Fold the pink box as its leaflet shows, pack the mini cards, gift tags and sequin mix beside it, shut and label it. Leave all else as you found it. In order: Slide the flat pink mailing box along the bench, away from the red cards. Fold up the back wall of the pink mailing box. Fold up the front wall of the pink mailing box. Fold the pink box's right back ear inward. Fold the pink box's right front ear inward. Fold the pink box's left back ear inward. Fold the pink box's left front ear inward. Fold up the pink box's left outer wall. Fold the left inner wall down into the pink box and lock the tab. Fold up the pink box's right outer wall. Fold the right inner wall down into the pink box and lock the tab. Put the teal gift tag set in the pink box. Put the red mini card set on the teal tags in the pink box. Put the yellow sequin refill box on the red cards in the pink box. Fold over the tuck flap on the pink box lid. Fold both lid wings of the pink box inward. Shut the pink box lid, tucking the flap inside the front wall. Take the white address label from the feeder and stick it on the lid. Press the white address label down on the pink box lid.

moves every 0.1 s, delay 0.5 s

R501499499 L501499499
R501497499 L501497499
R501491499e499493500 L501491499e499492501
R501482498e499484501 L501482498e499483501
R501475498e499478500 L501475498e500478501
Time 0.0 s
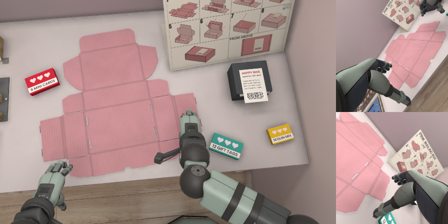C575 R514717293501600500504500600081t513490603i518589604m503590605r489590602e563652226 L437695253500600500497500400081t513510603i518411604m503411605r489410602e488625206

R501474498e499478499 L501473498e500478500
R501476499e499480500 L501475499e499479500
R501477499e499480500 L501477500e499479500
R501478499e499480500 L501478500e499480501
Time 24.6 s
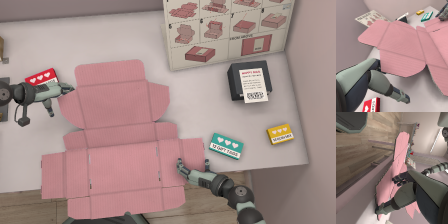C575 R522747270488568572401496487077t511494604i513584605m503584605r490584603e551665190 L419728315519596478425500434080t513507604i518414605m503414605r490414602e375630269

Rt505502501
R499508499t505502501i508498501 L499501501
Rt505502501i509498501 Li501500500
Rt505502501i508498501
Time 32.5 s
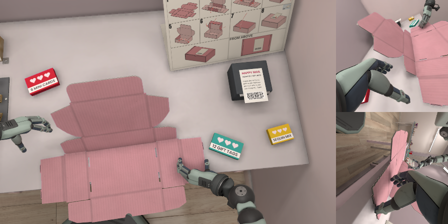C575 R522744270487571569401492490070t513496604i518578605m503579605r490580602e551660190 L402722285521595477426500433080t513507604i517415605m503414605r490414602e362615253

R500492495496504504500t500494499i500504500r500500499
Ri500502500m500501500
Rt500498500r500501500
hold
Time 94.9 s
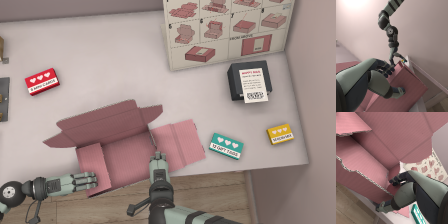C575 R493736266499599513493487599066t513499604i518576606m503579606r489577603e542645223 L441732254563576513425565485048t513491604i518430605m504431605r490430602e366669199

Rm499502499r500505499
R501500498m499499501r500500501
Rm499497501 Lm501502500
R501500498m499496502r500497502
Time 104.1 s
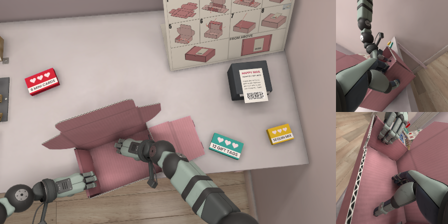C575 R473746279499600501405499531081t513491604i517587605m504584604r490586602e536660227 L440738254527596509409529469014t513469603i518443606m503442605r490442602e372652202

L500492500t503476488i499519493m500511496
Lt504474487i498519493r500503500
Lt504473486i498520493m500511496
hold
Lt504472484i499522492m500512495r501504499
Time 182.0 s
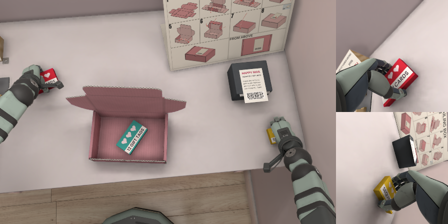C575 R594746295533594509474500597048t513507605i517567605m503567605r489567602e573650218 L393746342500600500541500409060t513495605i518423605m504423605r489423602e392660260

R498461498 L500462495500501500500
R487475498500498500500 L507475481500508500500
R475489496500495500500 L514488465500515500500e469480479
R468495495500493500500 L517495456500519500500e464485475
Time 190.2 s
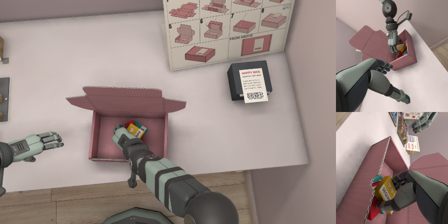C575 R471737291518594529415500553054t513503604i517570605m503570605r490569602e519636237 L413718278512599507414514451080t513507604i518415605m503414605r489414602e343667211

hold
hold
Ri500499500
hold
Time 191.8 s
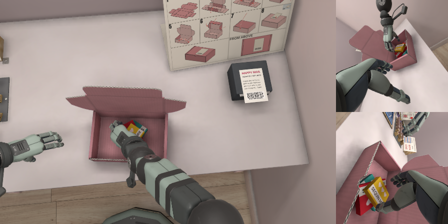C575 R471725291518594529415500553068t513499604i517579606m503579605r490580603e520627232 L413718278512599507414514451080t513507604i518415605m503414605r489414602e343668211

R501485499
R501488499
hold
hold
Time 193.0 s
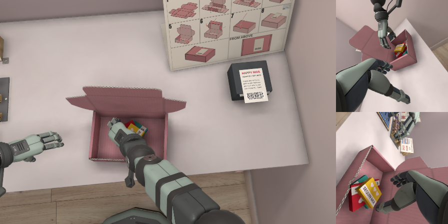C575 R471720291518594529415500553068t513499604i517579606m503579605r490580603e520624230 L413718278512599507414514451080t513507604i518415605m503414605r489414602e343667211

B448477511
B453479510
B462484508
R500501502 B476490505
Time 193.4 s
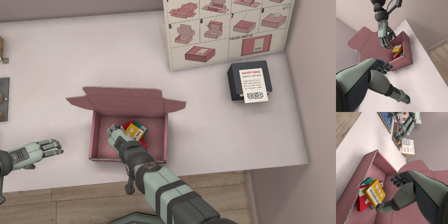C575 R471721281517594529414500551068t513499604i517579606m503579605r490580603e523624217 L414718267512599507415514449080t513507604i518415605m503414605r489414602e345668194

B490496502
hold
hold
hold
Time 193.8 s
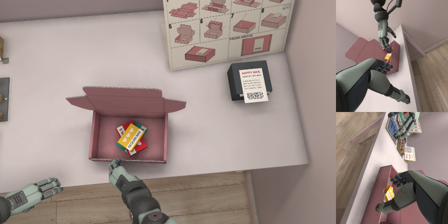C575 R473720259517594530413500549068t513499604i517579606m503579605r490580603e525624201 L416717243512599508416514447080t513507604i518415605m503414605r489414602e349667174

hold
hold
hold
hold
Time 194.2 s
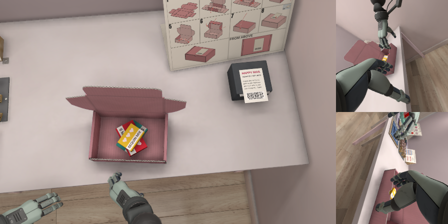C575 R473720253516594530412500548068t513499604i517579606m503579605r490580603e526625195 L416718237512599508417514446080t513507604i518415605m503414605r489414602e350667167

hold
R516501508498505505500t499496500i500504500m500504500r500503500 L510494508505495497500t500503499i500497499m500497500r500497500
R532503516496511511500t499494500i500506500m500506500r500506500 L520487516510490494500i500496499m500496500r500496500
R540504521494513513500 L526485520512488493500t500503499
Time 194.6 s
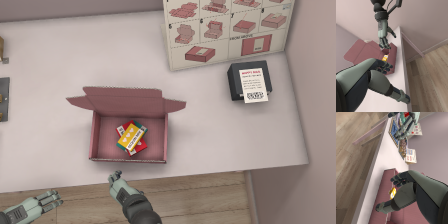C575 R474720253516594530412500548068t513499604i517579606m503579605r490580603e526624195 L417717237512599508417514446080t513507604i518415605m503414605r489414602e350668166

R540505521494513513500 L525486522513487493500
R537504520495513513500 L523486522513487492500e505486513
R536504520495513513500 L522486522513488492500e508483519
R537504521495512512500 L523485523513488493500e512477526
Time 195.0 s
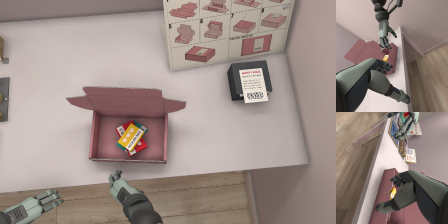C575 R477721256513595527415497553072t513497605i517582606m503581605r490582603e533626197 L419716240514598513420520443081t513508604i518413605m503413605r489413602e350667167

R535505520496510510500 L524484523513488493500e516477531
R523510512498506506500 L524484523513488493500
R509516503 L524484524513488492500
R500516499 L523484525513488492500
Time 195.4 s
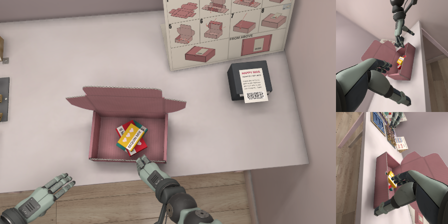C575 R492723263501598519427488567080t512493604i517586605m503585605r490586603e545631198 L428711249520593531433536435081t513510603i518411604m503410605r489410602e352662170

R499512499 L523484524513488492500
R500507499 L523483524513487493500
R501506498 L524483526513487493500
R501505499498500499500 L524483527513488492500
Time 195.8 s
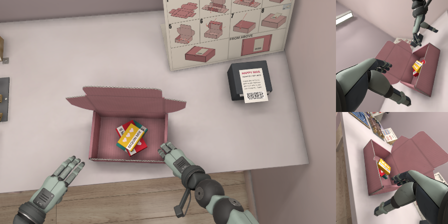C575 R505727271489598514439482578080t512493604i517586605m503585605r490586603e555640199 L440704261521582554452557433081t513511603i518411604m503410605r489410602e361652186

Rm500500501 L523483527513488492500
L522482527513488493500
R500505498 L522482526512488493500
Rm499501502 L522482524508492495500
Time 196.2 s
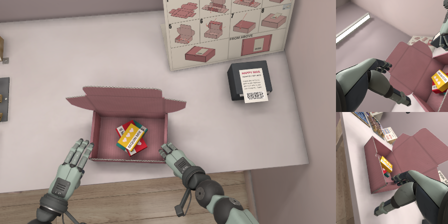C575 R504730271488598515439481577080t512493604i517586605m503586604r490586603e555642200 L449696272518568571471573438081t513511603i518411604m503410605r489410602e374651203

L520482524504497497500
L513486526502499499500e499521503
L508491529e500523503
L505496532
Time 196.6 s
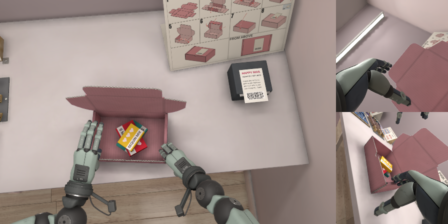C575 R505730271488598515439481577080t512493604i517586605m504585604r490586603e555642200 L459689285511552585490585449081t513511603i518411604m503410605r489410602e396653217

L503500533
L502502533
L501502530
L500501519
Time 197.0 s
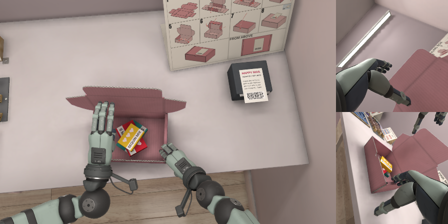C575 R505730271488598516439480577080t512493604i517586605m503586605r490586603e555642200 L467683296508546588496589454081t513511603i518411604m503410605r489410602e399661219

hold
hold
hold
hold
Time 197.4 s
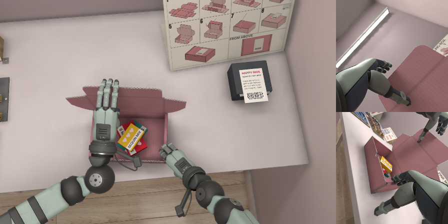C575 R505730271488598516439480577080t512493604i517586605m503585605r490586603e555642200 L468683310508547588496589454081t513511603i518411604m503410605r489410602e403666221

hold
L500500501
L499500501
hold
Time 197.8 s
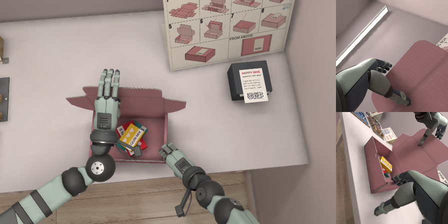C575 R505730271488598516439480577080t512493604i517586605m504585605r490586603e555642200 L468683313508546588496589454081t513511603i518411604m503410605r489410602e404666221

hold
L500500500
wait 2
Rm499501500
hold
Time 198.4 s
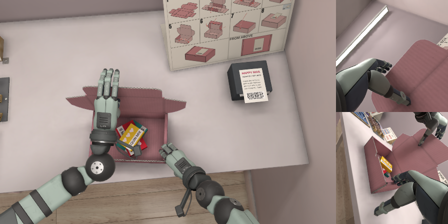C575 R505730271488598516439480577080t512493604i517586605m503586605r490586603e555642200 L468683314508546588496589454081t513511603i518411604m503410605r489410602e404666221

hold
Rm499501501
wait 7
R500506499 L500508500
R500507499 L500515501
L500515501
L500511501
R500507499 L500509501e503510502
L500509501e503510501
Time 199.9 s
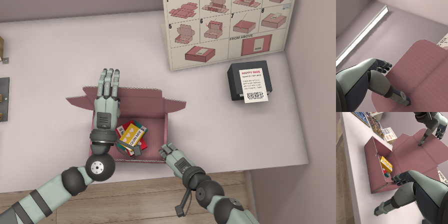C575 R504730271488598516439480577080t512493604i517586605m503586605r490586603e555642200 L468684314508546588496589454081t513511603i518411604m503410605r489410602e404667221

L500509504503500500500e509508502
Rm499501502 L500508507508500500500i500504502
L500507509510500500500i499506502
L500507509510500500500i499508503
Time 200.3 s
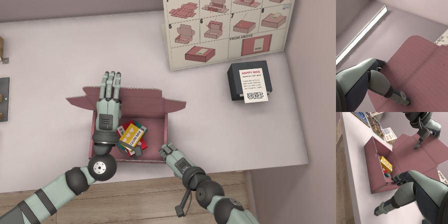C575 R504730271488598516439480577080t512493604i517586605m503586605r490586603e555642200 L468689314508546588496589454081t513511603i518409603m503410605r489410602e406670222

Rm500500501 L500509506507500500500i499510503
L500512503t500497501i500509503
L500515502501500501500i500510503
L500518501t501497501i500511504
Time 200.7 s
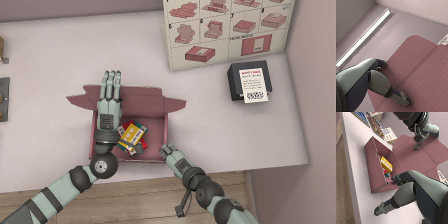C575 R505730271488598516440480577080t512493604i517586605m503586606r490586603e555642200 L468689316508537592497593463081t513512603i518405602m503410605r489410602e410672223

L500523502499500502500t501497501i500512504
L500527502497500502500i500514505
Rm500499501 L499529502496500502500i500518506
L500531501495500502500t500501500i499522508
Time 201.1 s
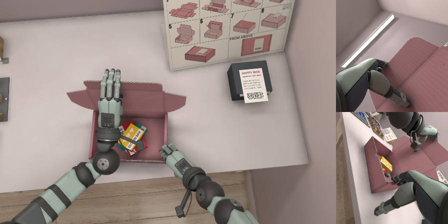C575 R505730271488598516440480577080t512493604i517586605m503587606r490586603e555642200 L468689317509531595499595469081t512512603i518406602m503410605r489410602e414675223

Rm500498500 L500536501494500503500i499525509m500503501r501507502
L499530501495500501500i499524508r501507502
L499520499494500501500i500517504r500501500
L499516496492500501500i500510502
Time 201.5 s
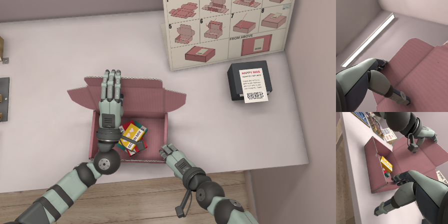C575 R505730271488598516440480577080t512493604i517586605m503587606r490586603e555643200 L468692318509531595499595469081t513509604i518400599m503408604r489405600e415676223

L499514495490500501500i500505501
L499514495490500501500i500501500r500499500
Rm499499502 L499515496490500501500i500499500
L499514496490500501500i500499500
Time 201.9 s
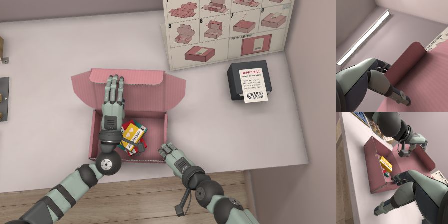C575 R504730271488598516440480577079t512493604i517586605m504585604r490586603e555642200 L468704318508539592497592461081t513511603i517420607m503411605r490412602e415680223

L499510497493500501500i500497499
L499503499498500501500i500498499
L500488500505500500500i500498499e502500501
L500473500510500500500i500497499e503496502
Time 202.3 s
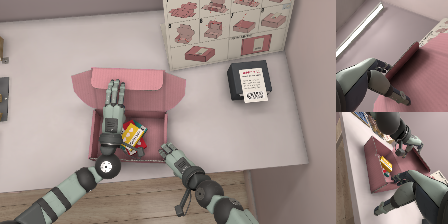C575 R504730271488598516440480577080t512493604i517586605m504586604r490586603e555642200 L468709315508551586496586450081t513510603i517420607m503411605r490410602e411679222

L500465501513500499500i500496499
R501504499 L500464498513500499500i500495499
R501490499m499500502 L500473481509500499500i500495498
R501476498 L499484462
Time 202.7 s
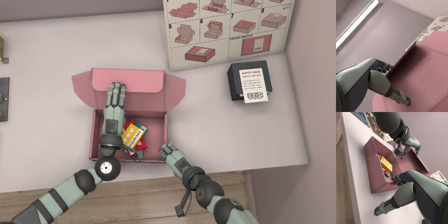C575 R504730271488598516439480577080t512493604i517586605m503585605r490586603e555642200 L468710314508554584495584446081t513511603i518417606m503411605r490410602e409678222

R498477498m500501500 L498492450e496481500
R499488497m501500499 L498496448e510481501
L499500467e514487502
L500501489e508495501
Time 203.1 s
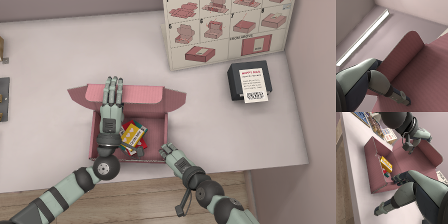C575 R505729271488598515439481577080t512493604i517586605m503585606r490586603e555641199 L468695312508537592497593463081t513511603i518413605m503411605r490410602e410673223

Rm500500499
R499500499
hold
hold
